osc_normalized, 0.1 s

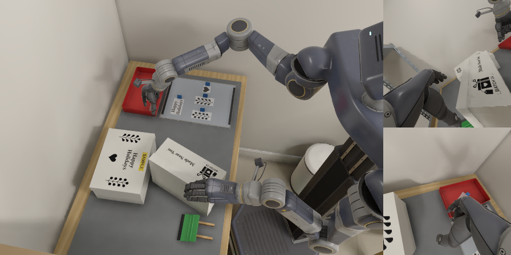R 590 -432 144, 14 37 -92, 34 -89 -31, 41, tips 15 8 124, 15 85 126, 7 44 74, -10 40 66, -22 39 60. L 463 13 229, 44 -18 -88, -82 33 -47, 96, tips 15 12 123, 21 -106 124, 4 -106 125, -12 -107 122, -28 -103 103. Base. Camera 587 379 1209, -12 -53 -84, -98 21 1

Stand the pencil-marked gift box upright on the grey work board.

[0.012, 0.136, 0.044, 0.028, 0.049, 0.065, 0.14, 0.000, 0.000, 0.000, 0.000, 0.000, 0.000, 0.000, 0.000, 0.000, 0.000, 0.000, 0.000, 0.000, 0.000, 0.000, 0.000, 0.000, 0.000, 0.000, 0.000, 0.000, -1.00, 0.000, 0.000, 0.000, 0.000, 0.000, 0.000, 0.000, 0.000, 0.000, 0.000, 0.000, 0.000, 0.000, 0.000, 0.000, 0.000, 0.000, 0.000]
